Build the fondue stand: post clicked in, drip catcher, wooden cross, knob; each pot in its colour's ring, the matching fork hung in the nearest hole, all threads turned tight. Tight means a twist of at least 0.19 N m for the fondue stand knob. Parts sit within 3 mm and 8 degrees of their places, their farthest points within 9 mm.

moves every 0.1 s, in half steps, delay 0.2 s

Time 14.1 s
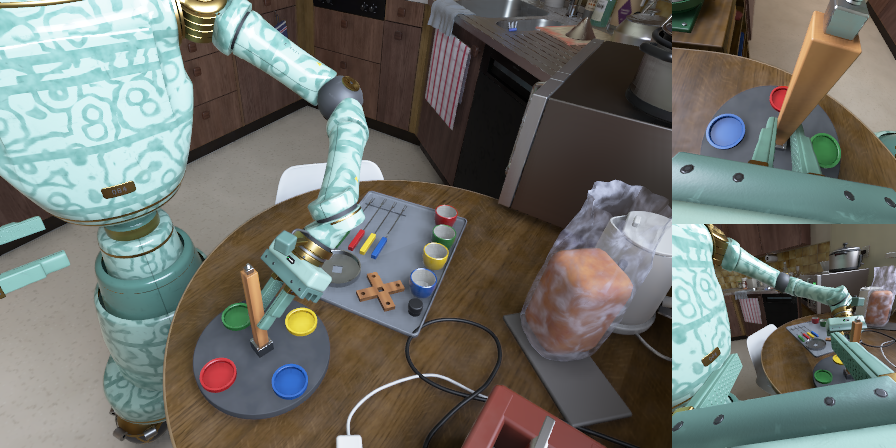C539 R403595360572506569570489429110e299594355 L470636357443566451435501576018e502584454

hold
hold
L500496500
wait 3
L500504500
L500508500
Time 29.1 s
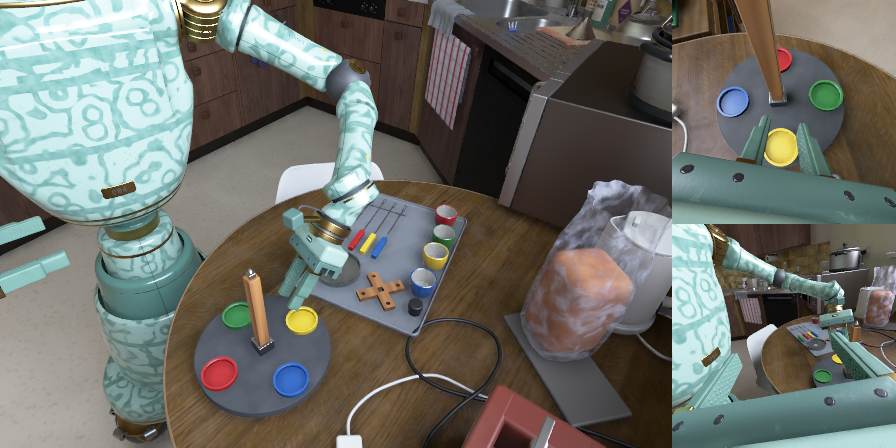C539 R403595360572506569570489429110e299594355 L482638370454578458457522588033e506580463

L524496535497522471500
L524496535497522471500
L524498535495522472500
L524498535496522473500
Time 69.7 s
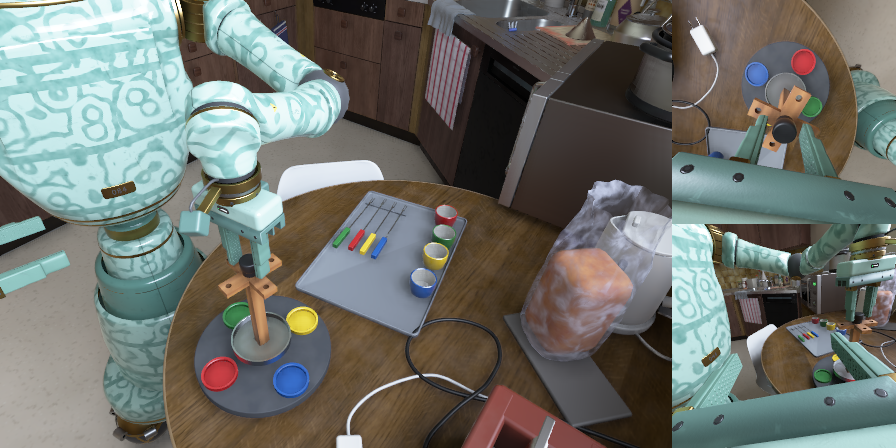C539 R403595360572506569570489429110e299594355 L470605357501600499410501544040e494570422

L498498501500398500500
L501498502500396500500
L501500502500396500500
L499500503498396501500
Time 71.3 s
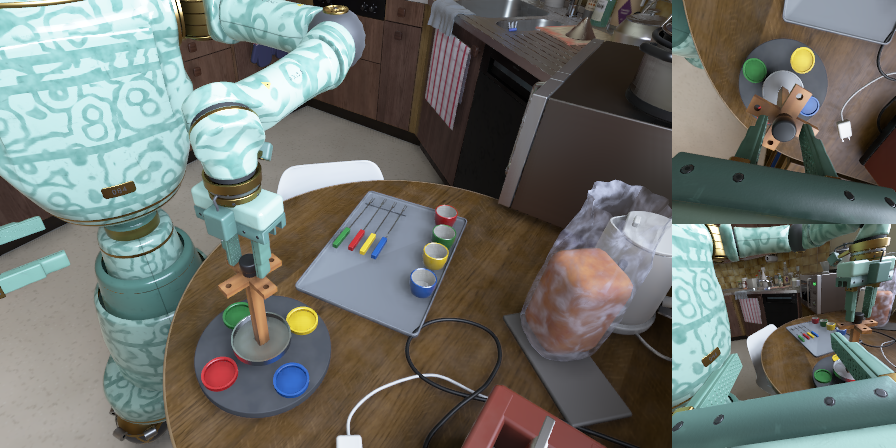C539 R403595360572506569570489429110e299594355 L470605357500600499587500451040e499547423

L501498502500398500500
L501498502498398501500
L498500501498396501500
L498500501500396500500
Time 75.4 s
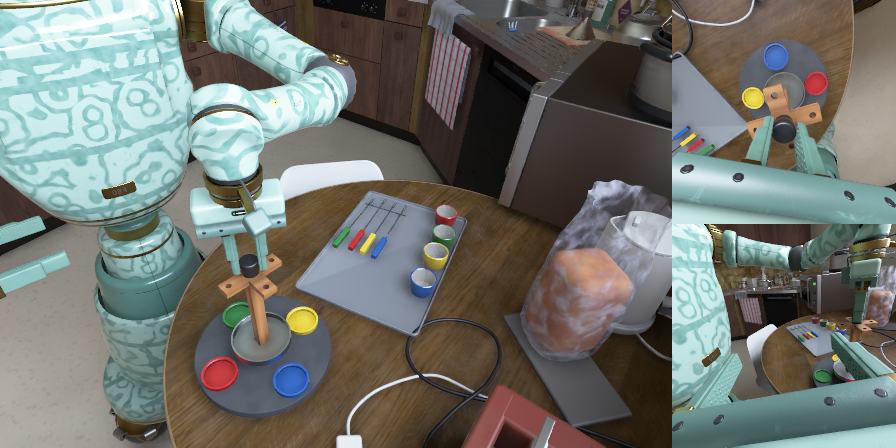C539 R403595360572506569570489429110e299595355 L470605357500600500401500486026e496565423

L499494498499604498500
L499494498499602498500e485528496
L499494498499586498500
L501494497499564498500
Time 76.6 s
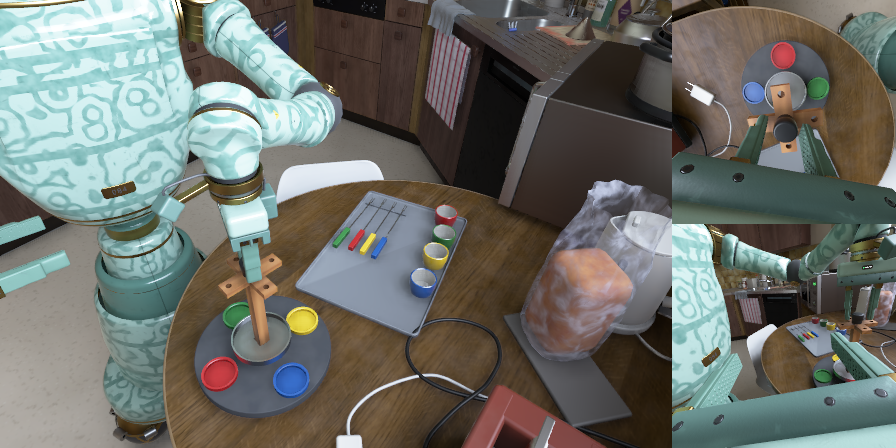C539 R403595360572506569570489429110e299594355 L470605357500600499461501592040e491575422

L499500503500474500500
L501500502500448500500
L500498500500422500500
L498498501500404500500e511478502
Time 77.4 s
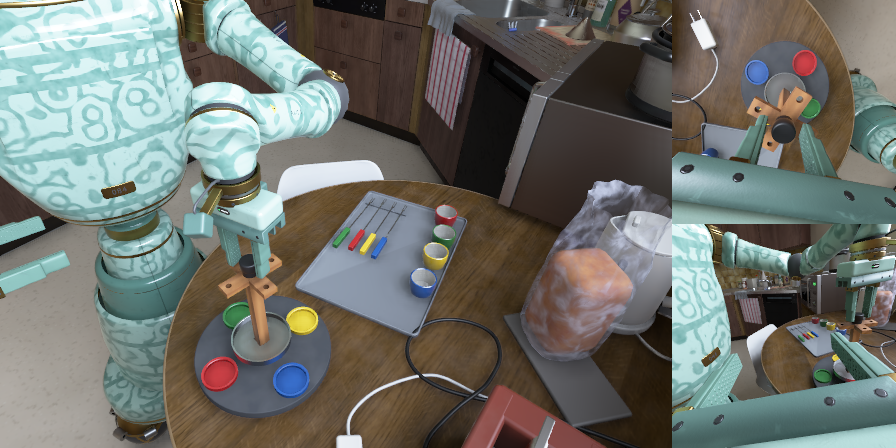C539 R403595360572506569570489429110e299594355 L470605357501600500412501548040e494570422

L498498501499396503500
L498498501501394502500
L501500502500396500500
L501500502500396500500
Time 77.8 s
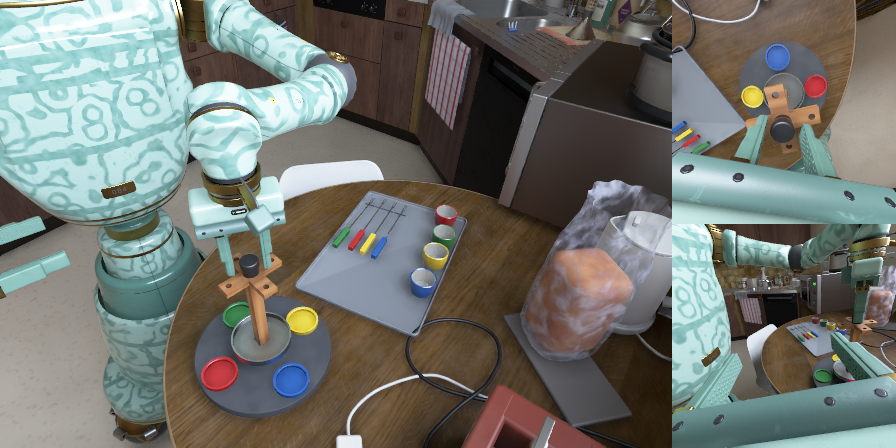C539 R403595360572506569570489429110e299594355 L470605357500600499408500461040e497563423

L498498501498396501500e504480499
L498498501498396501500
L498500501500396500500
L501498502500396500500
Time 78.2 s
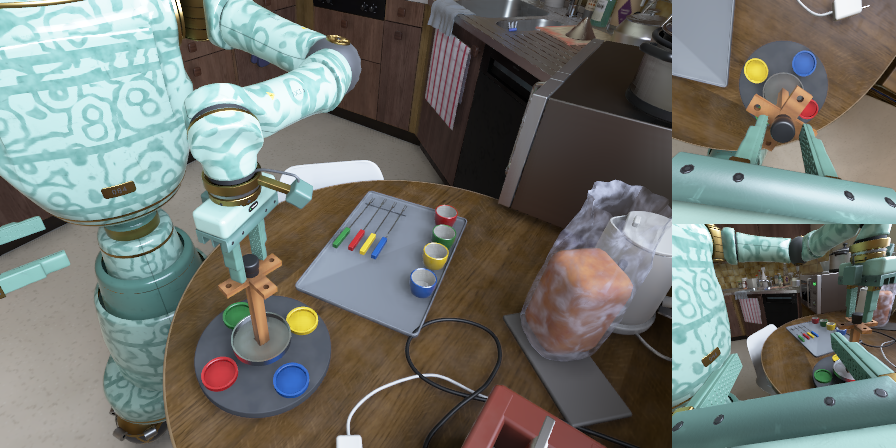C539 R403595360572506569570489429110e299594355 L470605357501600500465500406040e498557423

L499498503498396501500
L498498501498396501500
L500498500501396502500
L500500500501396502500
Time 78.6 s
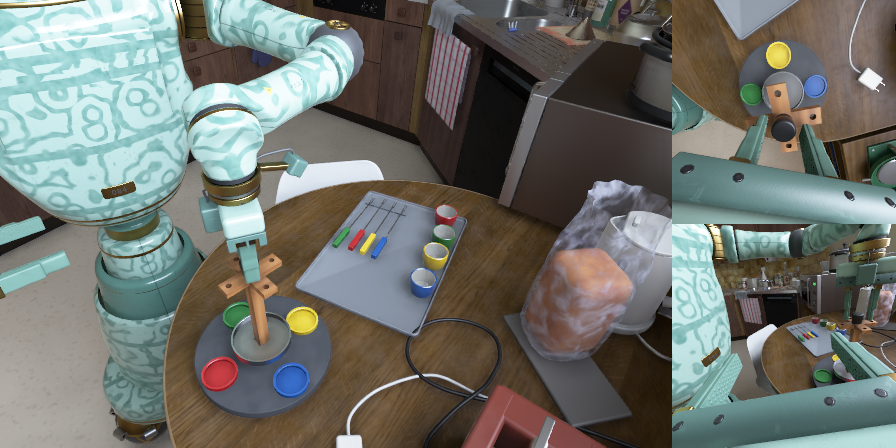C539 R403595360572506569570489429110e299594355 L470605357501600500543499410040e499551423

L498500501500396500500
L499498503498394501500
L499498503498396501500
L501500502500396500500
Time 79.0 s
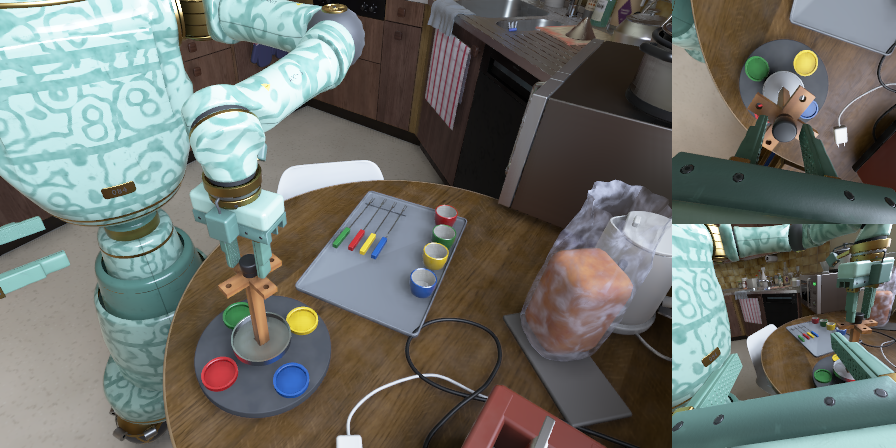C539 R403595360572506569570489429110e299595355 L470605357500600500595500469040e499545422

L500500500500396500500
L498498501500396500500
L498498501500396500500
L500498500499398498500
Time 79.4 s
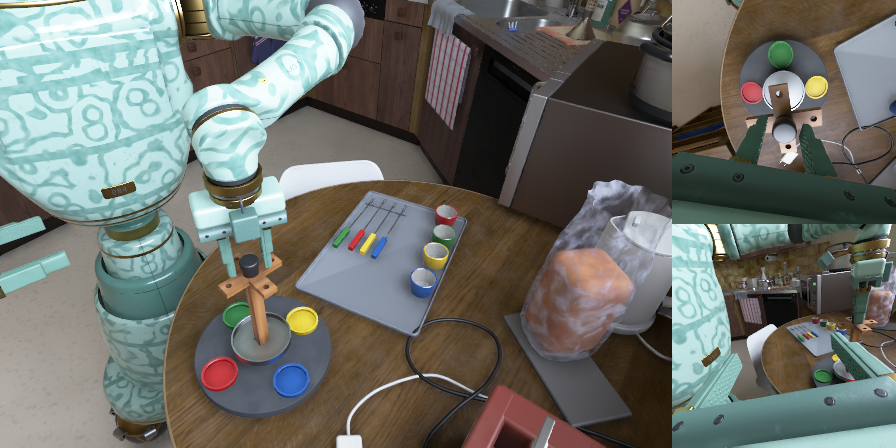C539 R403595360572506569570489429110e299595355 L470605357500600500588500547040e499539422

L501498502499414498500
L499500503498436501500
L499500503498466501500
L500498500500488500500
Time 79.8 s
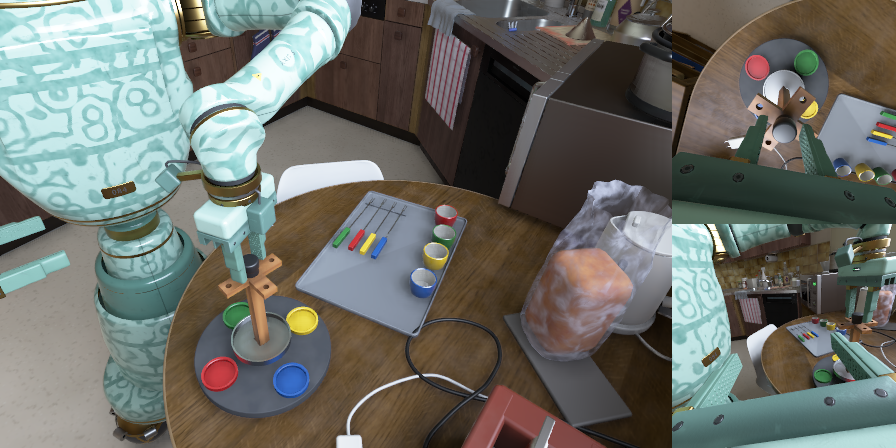C539 R403595360572506569570489429110e299595355 L470605357501600500533500595040e497533421

hold
L500500500500502500495
hold
L499498503500500500495
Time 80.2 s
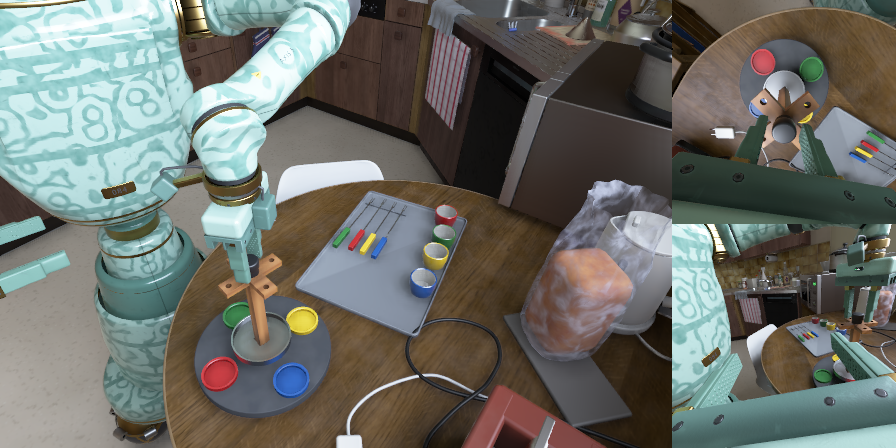C539 R403595360572506569570489429110e299595355 L470605357500600499517501599040e497532421

hold
L500500500500500500495
L500500500
L500500500500500500495
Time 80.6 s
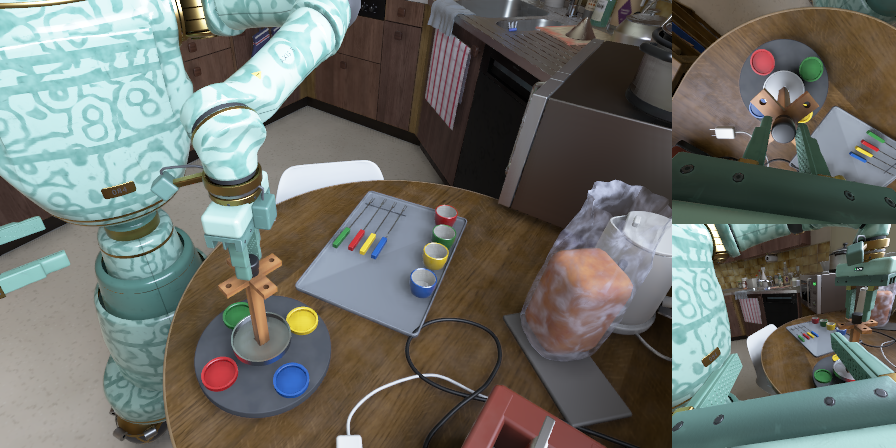C539 R403595360572506569570489429110e299594355 L470605357500600499517500598030e497532421

hold
L500500500500504500500
L500500500500524500500
L500500500500550500500
L500500500500574500500
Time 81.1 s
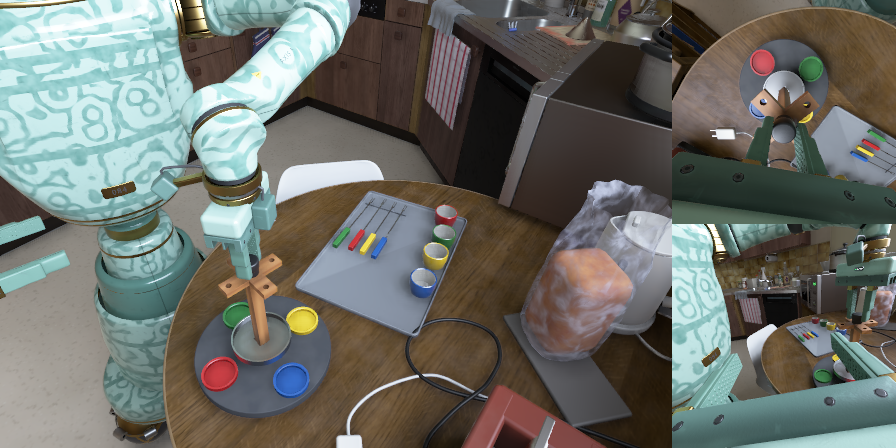C539 R403595360572506569570489429110e299594355 L470605357500600500521500598026e497532421

L500500500500590500500
L500500500500598500500
L500498500500598500500
L499498498500600500500
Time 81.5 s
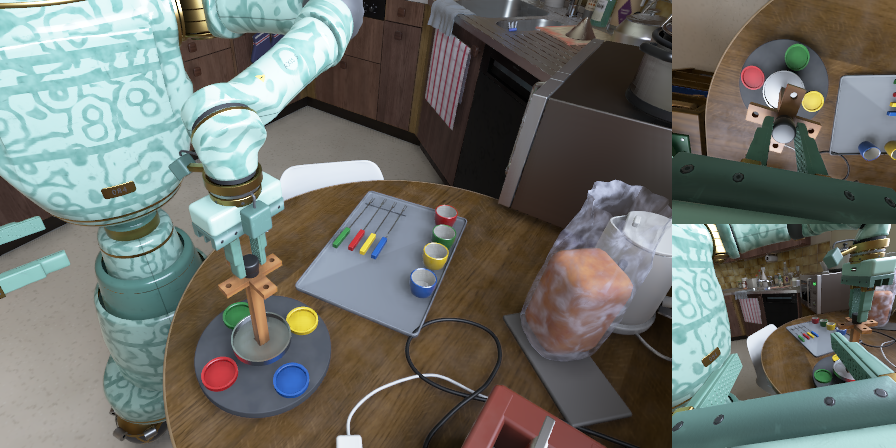C539 R403595360572506569570489429110e299595355 L470605357500600499572500569026e498537422

L499498498500600500500
L499498498500598500500
L499498498500598500500
L499498498500600500500
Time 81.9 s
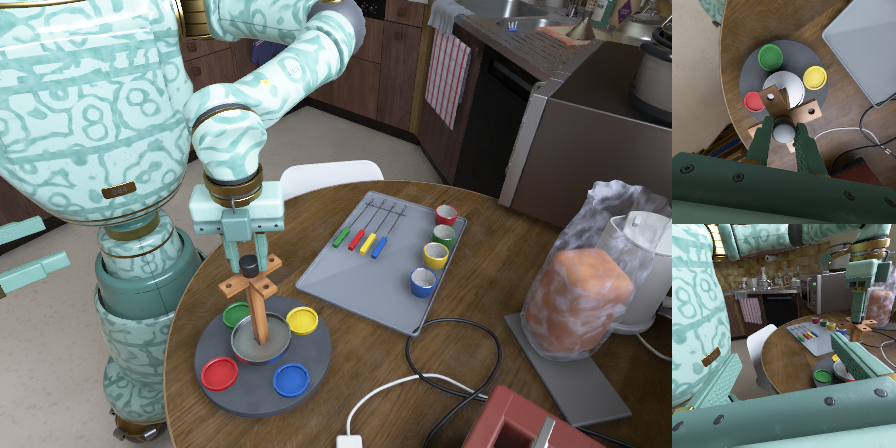C539 R404595360572506569570489429110e299594355 L470605357500600500600500509026e499543423

L497498499500598500500
L497498499500598500500
L497498499500600500500
L497498499500600500500
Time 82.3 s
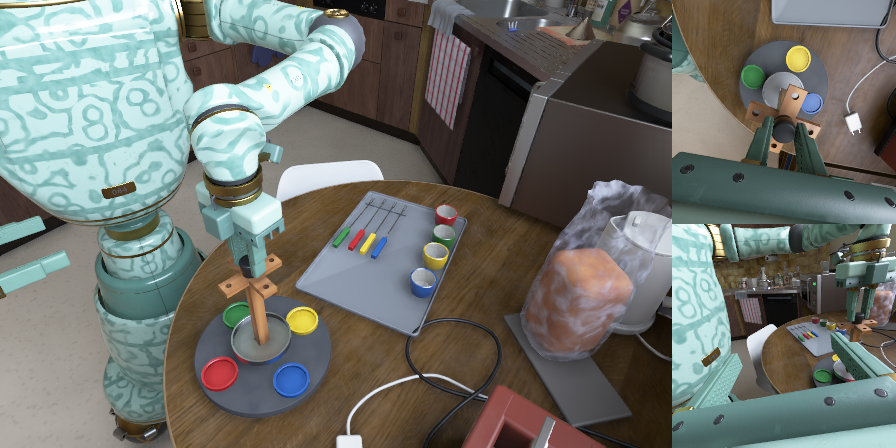C539 R403595360572506569570489429110e299594355 L470605357500600500579500438026e499548423

L497498499500600500500
L497498499500598500500
L497498499500598500500
L497496499500600500500e494530499
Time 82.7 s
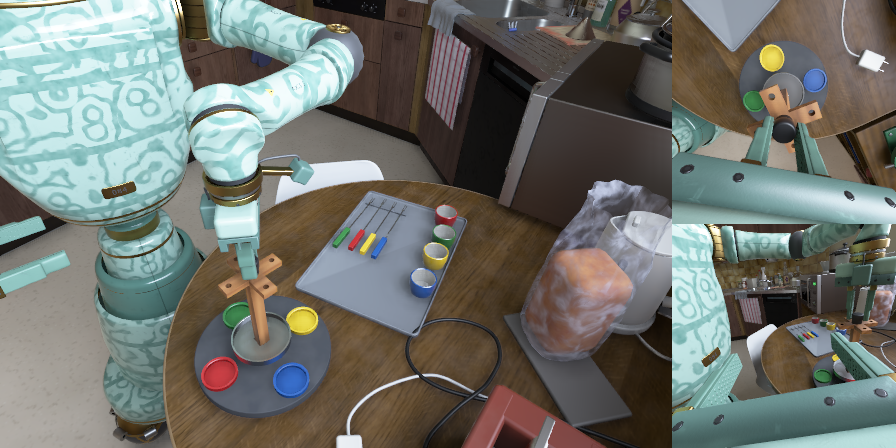C539 R404595360572506569570489429110e299594355 L471605357501600500505500400026e499553423

L497496499500600500500
L497496499500598500500
L497496499500598500500
L497496499500598500500
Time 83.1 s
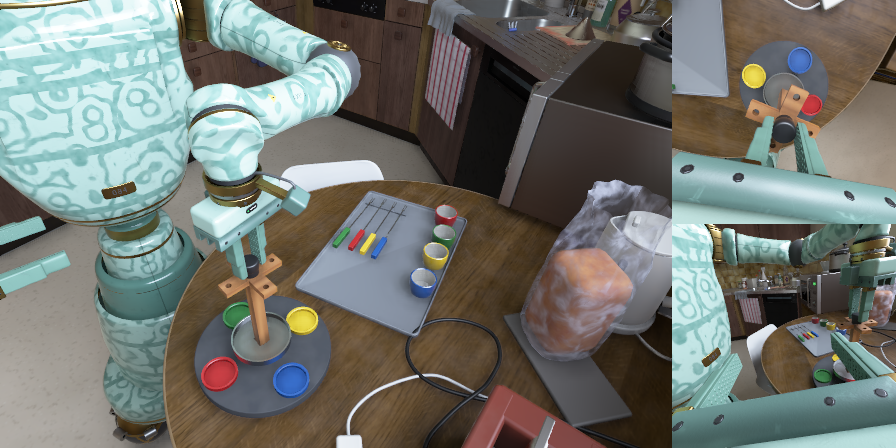C539 R404595360572506569570489429110e299595355 L471605357501600500434500425026e498559423

L499496498500598500500
L499496498500600500500
L499496498499596498500e487530499
L499496498499582498500
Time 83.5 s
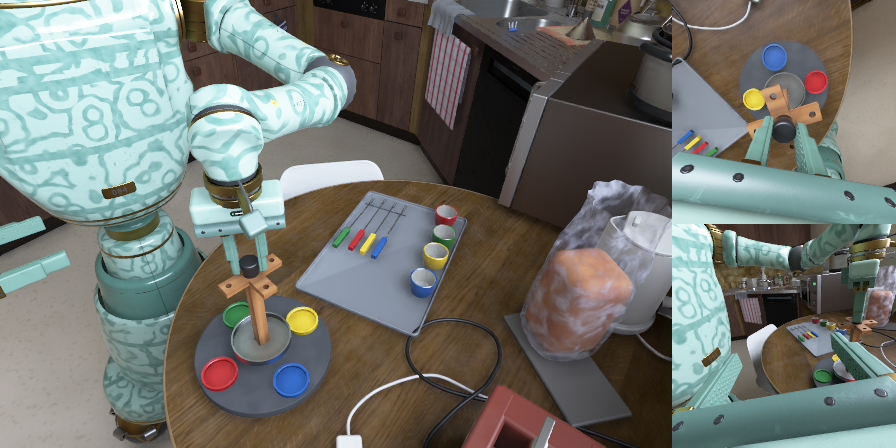C539 R404595360572506569570489429110e299595355 L470605357500600500400500490026e496565423

L499496498500560500500
L499496498500534500500
hold
hold
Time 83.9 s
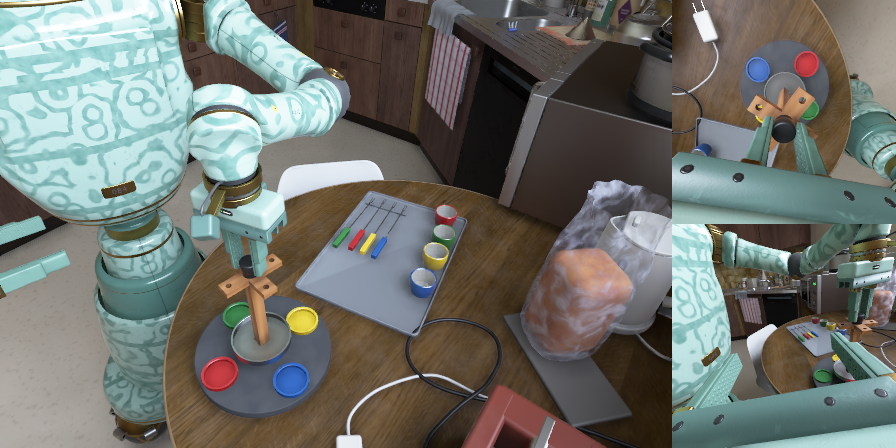C539 R403595360572506569570489429110e299594355 L470606357500600500410500544026e494570422

L499496498498514501500
L499496498498530501500
L499496498499542498500
L499496498499550498500
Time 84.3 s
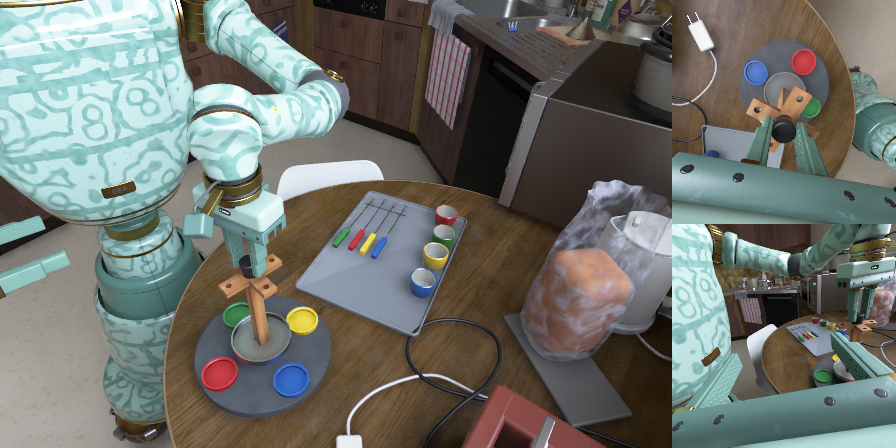C539 R403595360572506569570489429110e299594355 L470606357500600500414500550026e494570422

L499496498500546500500
L499496498500536500500
L499496498500520500500
hold
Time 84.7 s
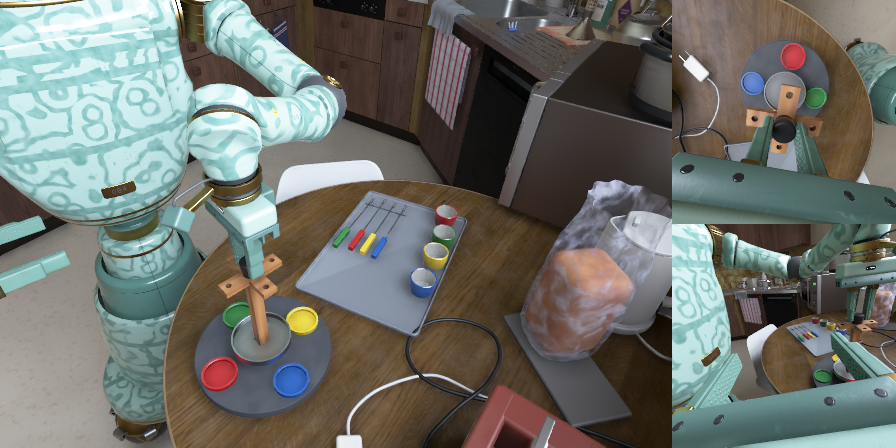C539 R403595360572506569570489429110e299594355 L470606357500600500438500579026e493573422

hold
L501496497498500501490
hold
L499496498499506498500
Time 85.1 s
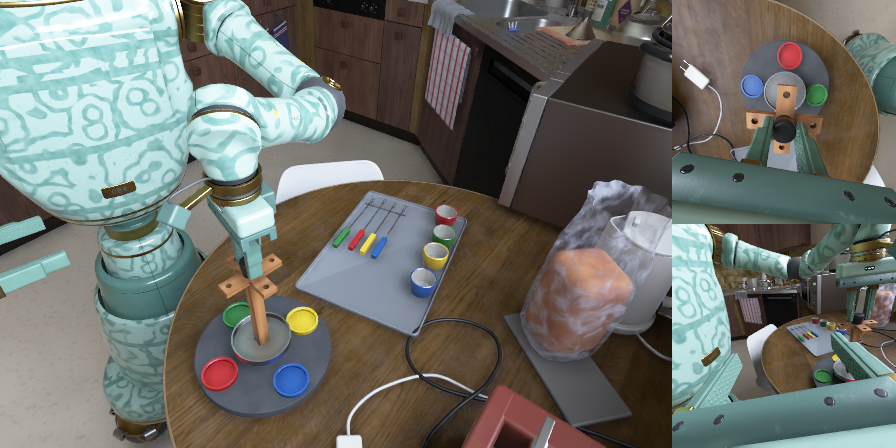C539 R403595360572506569570489429110e299594355 L470606357500600500443500582026e492573422

L499496498499514498500
L501496497500516500500
L501496497500514500500e493508497
L501496497499508498500
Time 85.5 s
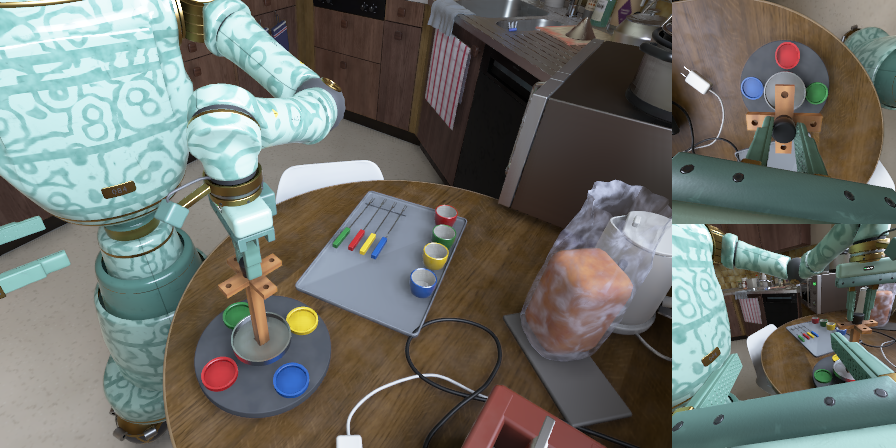C539 R404595360572506569570489429110e299594355 L470606357500600500448500585026e492574422

hold
hold
L501496497498500501514
hold
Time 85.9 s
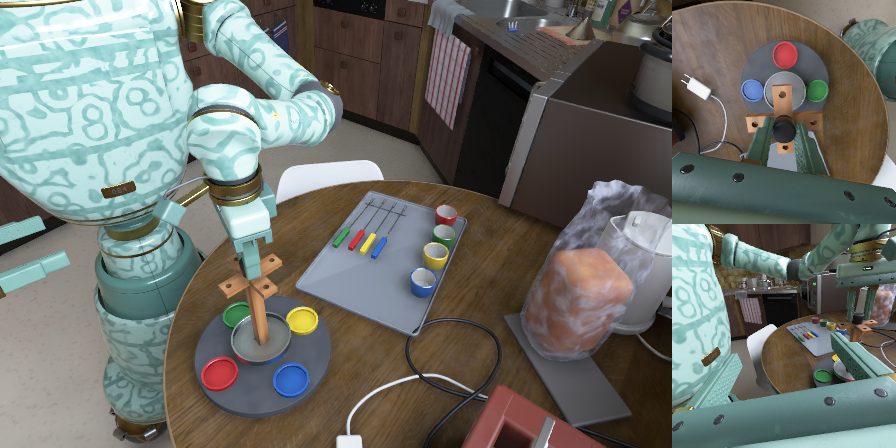C539 R403595360572506569570489429110e299594355 L470606357500600500454500589026e491575422

L499496498499498498500
L498498501
L499498503500486500500
L499500503500460500500
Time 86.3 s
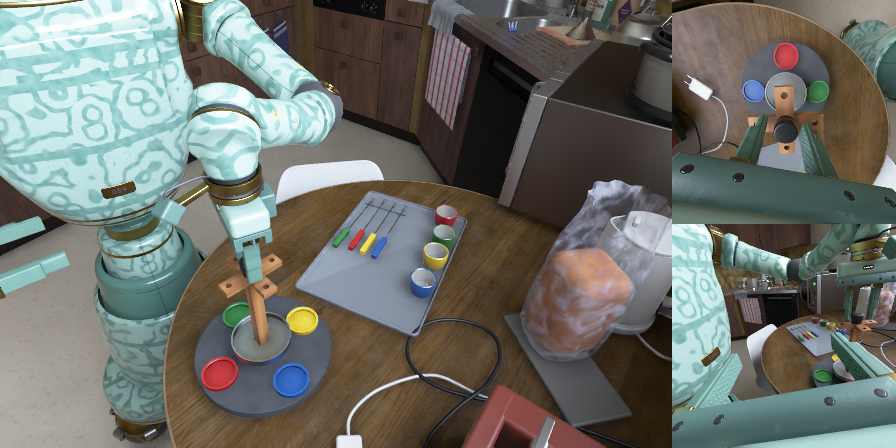C539 R403595360572506569570489429110e299594355 L470605357500600499454501589040e491575422

L500500500500434500500
L500498500498410501500
L499498503498398501500
L499500503499396503500e511476502
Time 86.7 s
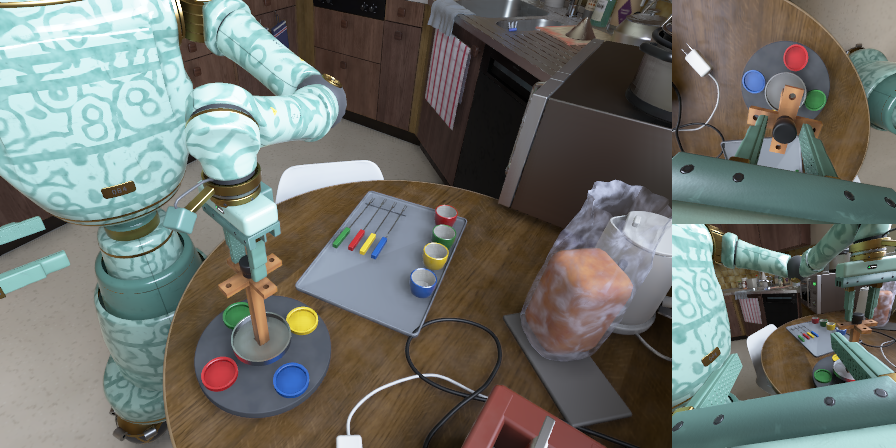C539 R403595360572506569570489429110e299594355 L470605357501600500425501566040e493572422

L500500500499394503500
L500498500500394500500
L498498501500394500500
L499500503500396500500
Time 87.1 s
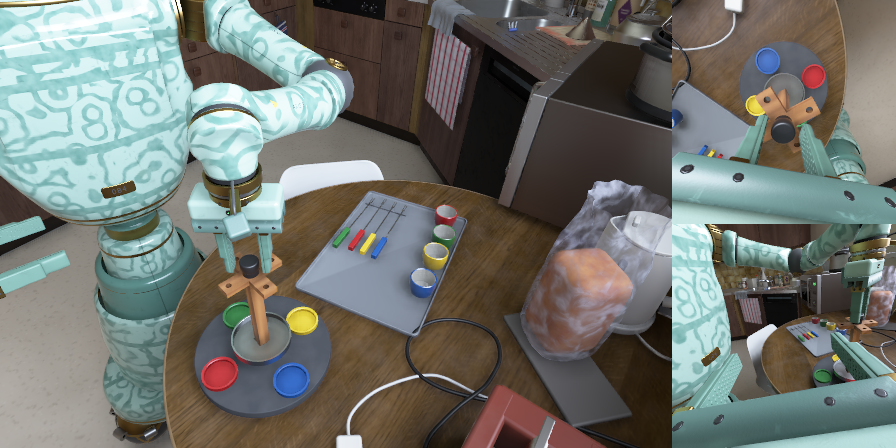C539 R403595360572506569570489429110e299594355 L470605357500600500400500490040e496566423

L501500502498394501500
L500498500498394501500
L498498501500394500500e504480499
L499498503500394500500
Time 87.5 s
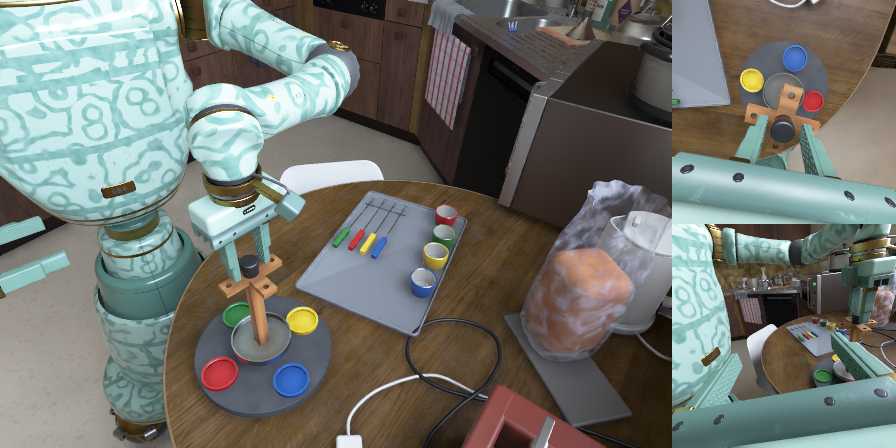C539 R403595360572506569570489429110e299594355 L470605357500600499439500421040e498560423

L498500501498394501500
L500498500498396501500
L499498503501396502500
L499500503501394502500
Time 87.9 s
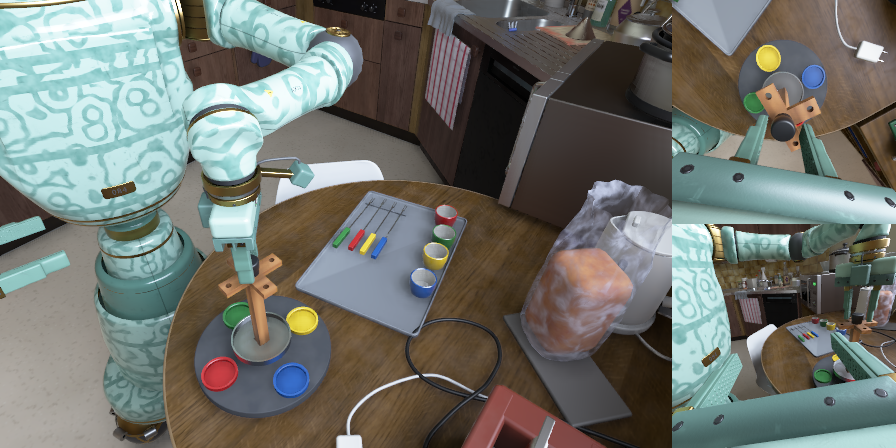C539 R403595360572506569570489429110e299594355 L470605357501600500506500400040e499554423

L500500500500394500500
L500498500500396500500
L498498501498404501500
L499498503498422501500
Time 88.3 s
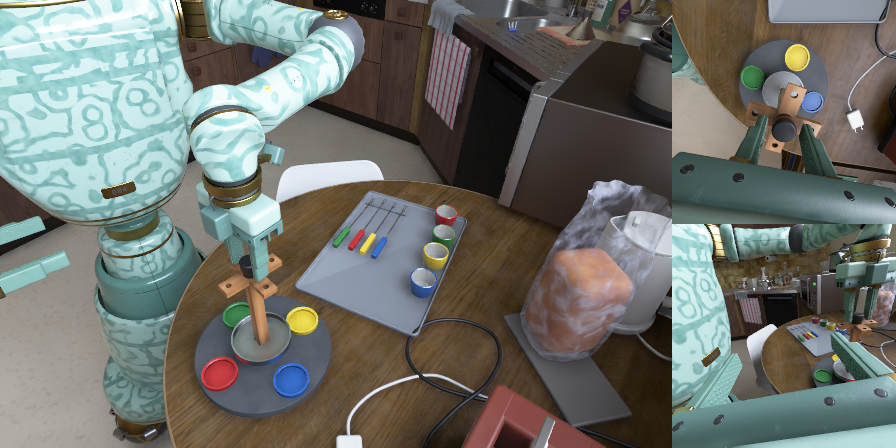C539 R403595360572506569570489429110e299594355 L470605357500600500582500443040e499548423

L501500502500450500500
L500500500500478500500
hold
L498498501
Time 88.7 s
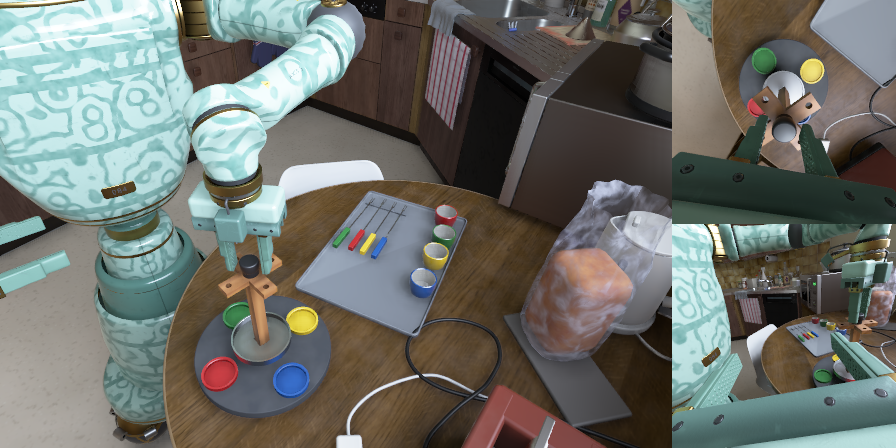C539 R403595360572506569570489429110e299594355 L470605357500600500600500490040e499544423

L499498503500500500495
hold
L500500500500500500495
hold
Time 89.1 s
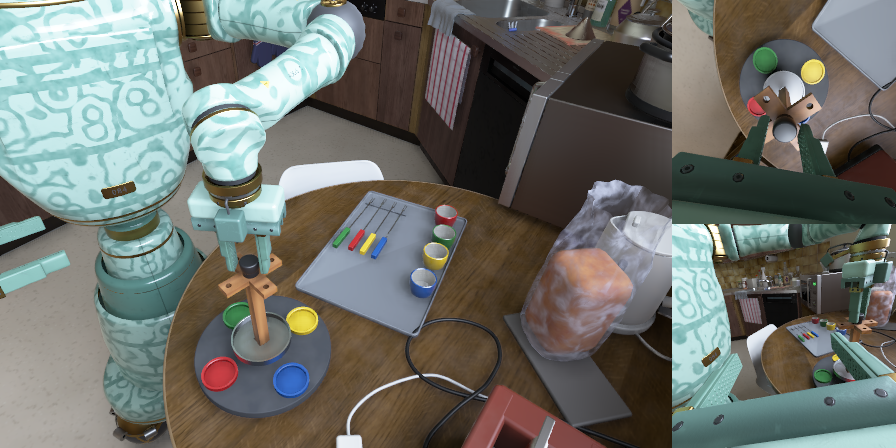C539 R403595360572506569570489429110e299594355 L470605357500600500600500491035e499544423

L498498501500502500495
hold
L498498501500500500495
hold
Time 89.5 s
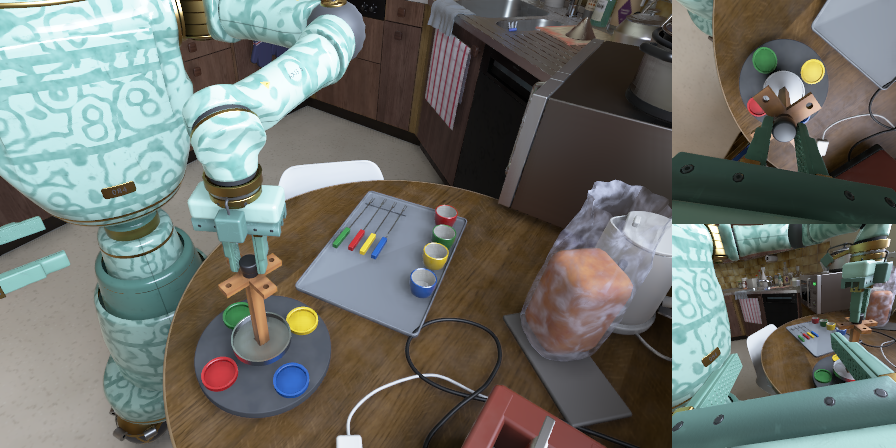C539 R404595360572506569570489429110e299594355 L470605357500600500600500491027e499544423

L498498501500510500500
L498498501500530500500
L498498501500552500500
L498498501500570500500
L498498501500578500500
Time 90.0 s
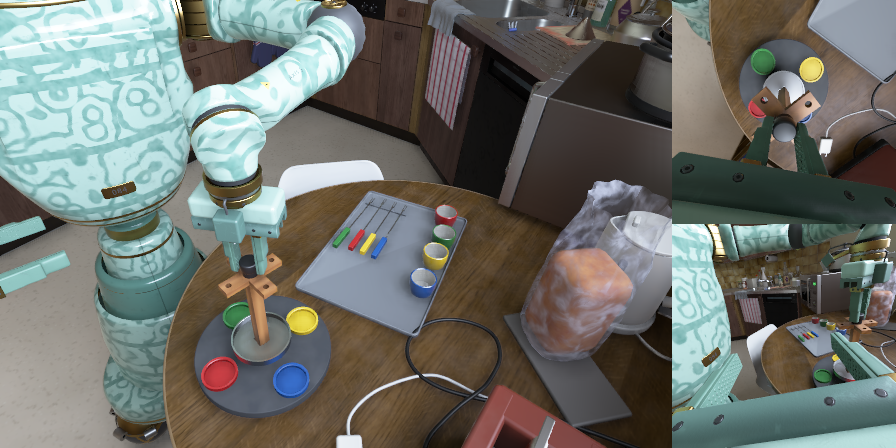C539 R404595360572506569570489429110e299594355 L470605357500600500598500480026e499545423

L500498500500580500500
L500498500500576500500
L500498500499562498500
L501498502499540498500
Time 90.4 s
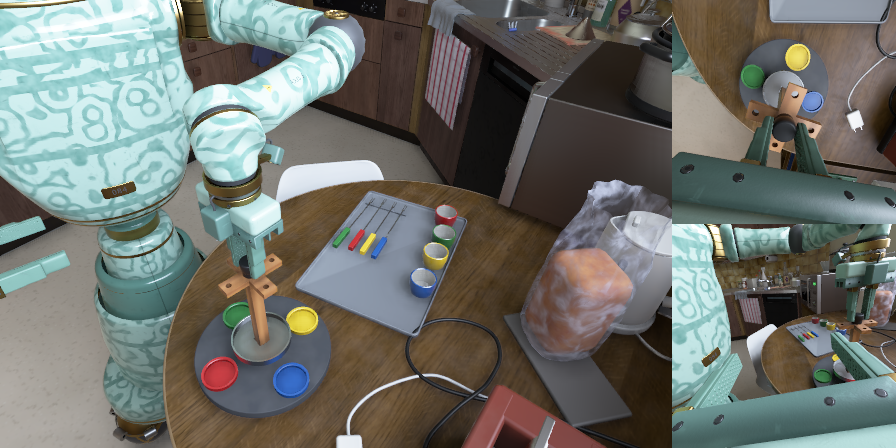C539 R403595360572506569570489429110e299594355 L470605357500600500577500436027e499549423

L501498502502518499500
hold
hold
L500498500500522500500
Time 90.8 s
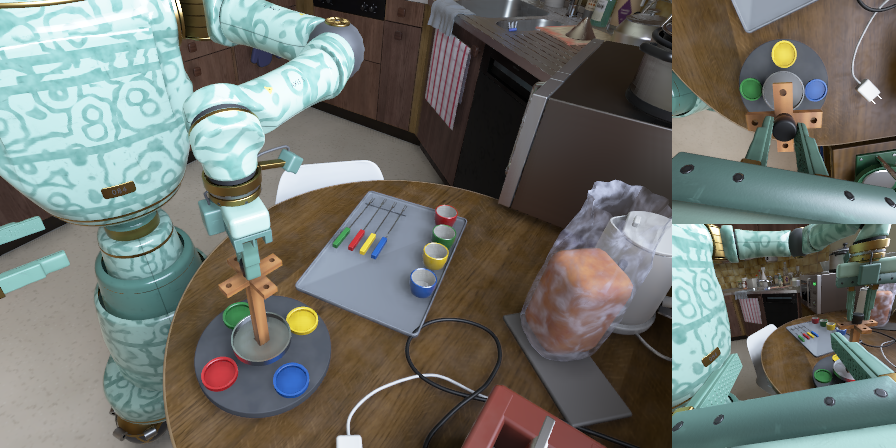C539 R403595360572506569570489429110e299594355 L470605357500600500547500411027e499551423

L500498500500546500500
L500498500499566498500
L500498500499582498500
L502498499500588500500
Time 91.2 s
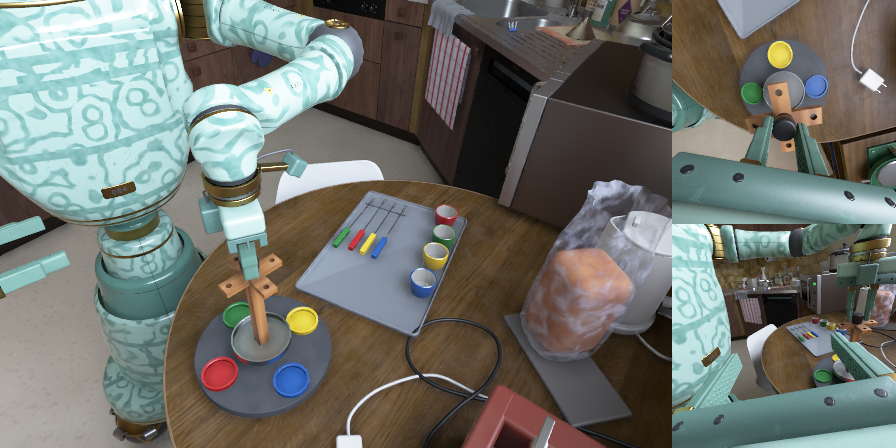C539 R403595360572506569570489429110e299594355 L470605357500600500531500405027e499552423

L502500499500588500500
L502500499499588498500
L499500498499588498500e493530500
L497500499500574500500
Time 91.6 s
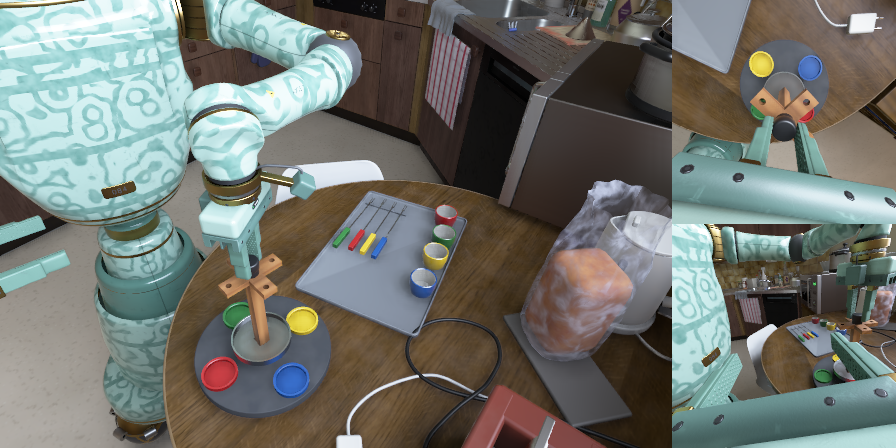C539 R403594360572506569570489429110e299594355 L470605358500600500469500405027e498556423

L499500498500556500500
L499500498500532500500
hold
hold
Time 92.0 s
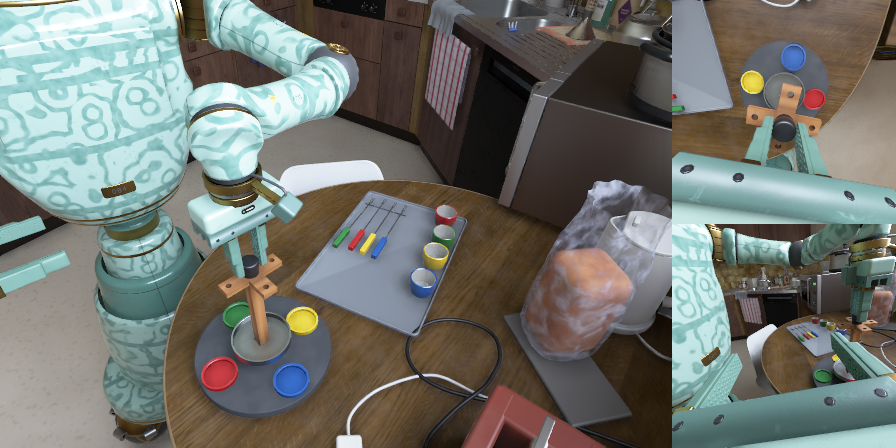C539 R403595360572506569570489429110e299594355 L470605357501600500426501433027e497561423

L497500499498500501490
hold
L497500499498508501500
L497500499500514500500
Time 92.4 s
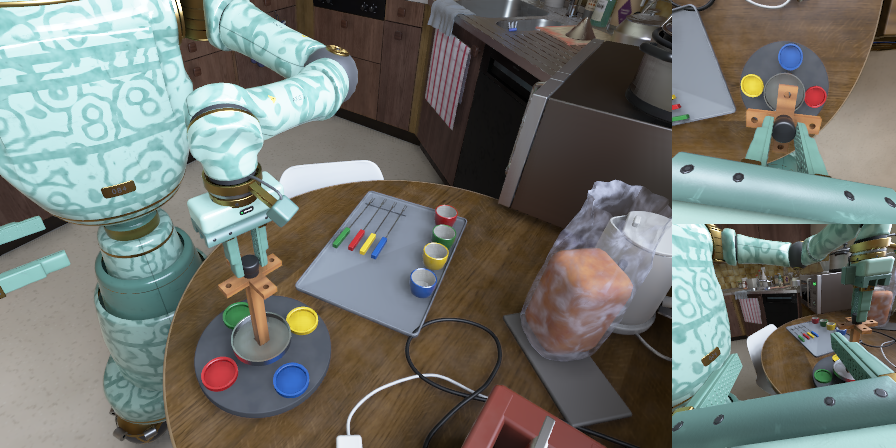C539 R403595360572506569570489429110e299594355 L471605357501600500420501440026e497561423

L497500499500518500500
L497500499500518500500
hold
hold
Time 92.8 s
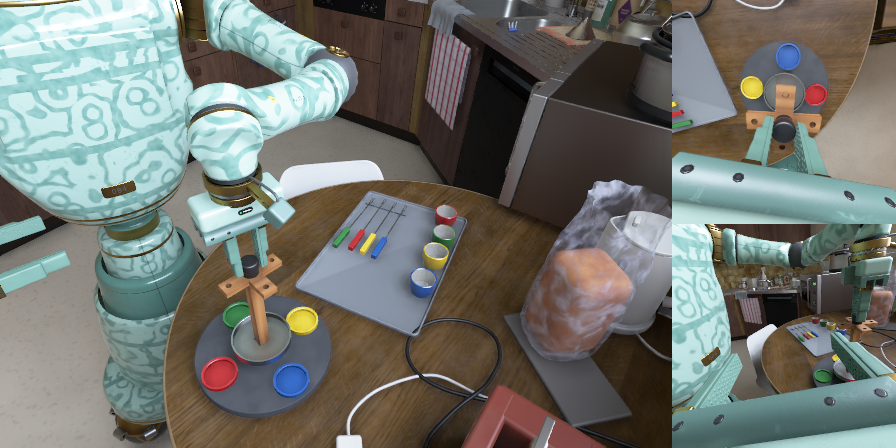C539 R404595360572506569570489429110e299594355 L471605357501600500416501446026e497562423

L498500501500504500515
hold
hold
hold
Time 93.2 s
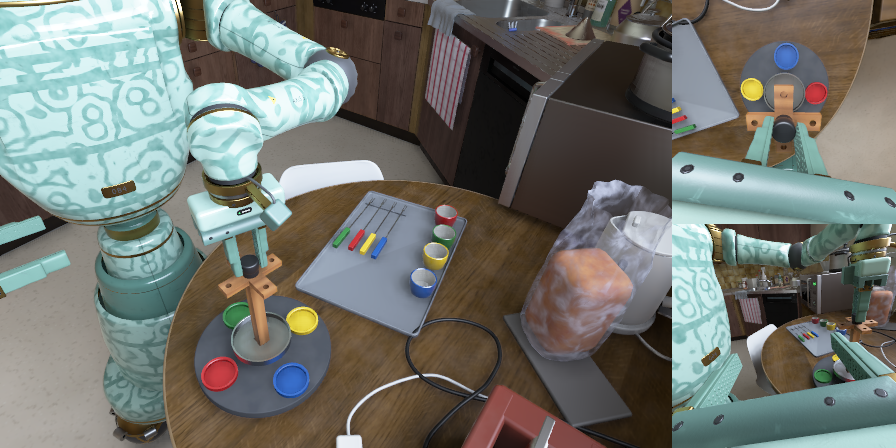C539 R403595360572506569570489429110e299594355 L471605357501600500414501449026e497562423

L498496501
L498488501
L498478504
L491462518496496498500
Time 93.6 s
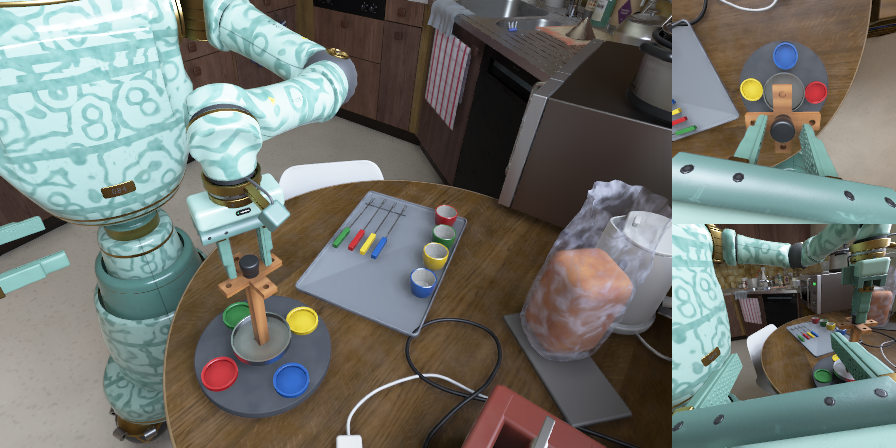C539 R403595360572506569570489429110e299594355 L470605357501600500413501451041e497562423

L485452535491494494500
L484460555489494491500
L491478572488492489500
L516498576488490489500
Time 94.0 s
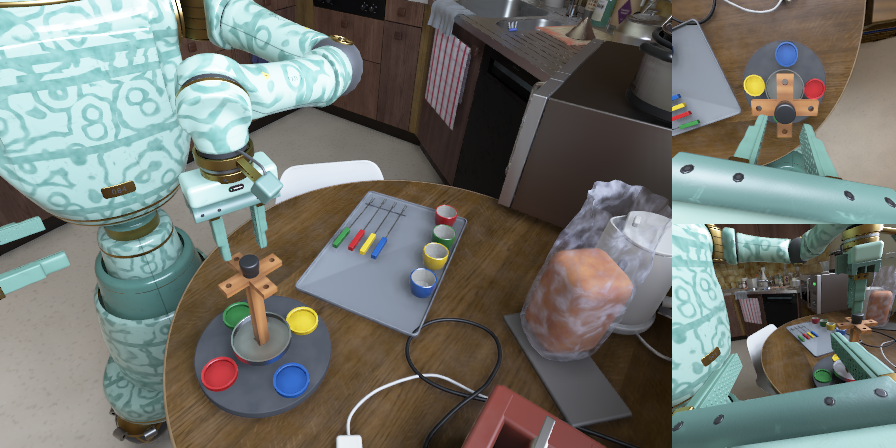C539 R403595360572506569570489429110e299594355 L468598361503600497414501449041e500557425

L543516574488490489479
L562530567487490487500
L572534560485490486500
L578534554485490486500e518534601
